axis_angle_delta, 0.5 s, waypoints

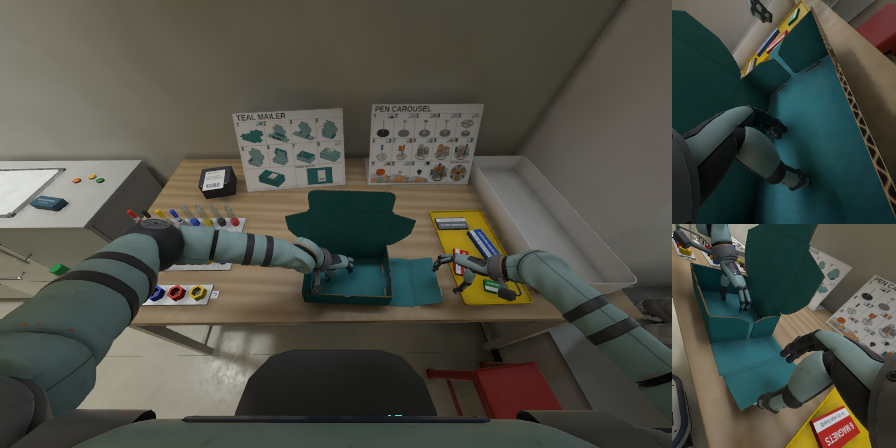R 351 -301 94, -14 34 -93, 85 52 6, 60, tips 13 3 104, 18 75 105, 4 75 105. L 403 -10 14, 2 0 -100, -45 89 -1, 62, tips 12 -1 104, 18 -76 105, 3 -75 105. Base. Head 0 49. Camera 86 -1 666, 62 0 -78, 0 -100 0

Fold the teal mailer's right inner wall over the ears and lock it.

right position: -0.5 -3.9 -1.0; rotation: 0.58 0.43 -0.69 19.6; gripper: 5.9; thumb: 0.0 0.0 0.0; index: 0.0 0.0 -0.1; middle: 0.0 0.0 0.0
left position: -0.1 0.1 -1.2; rotation: -0.61 -0.24 -0.75 0.4; gripper: 4.7; thumb: 0.2 -0.7 0.1; index: 0.1 0.1 0.1; middle: 0.0 -0.1 0.1
base: 0.0 0.0 0.0
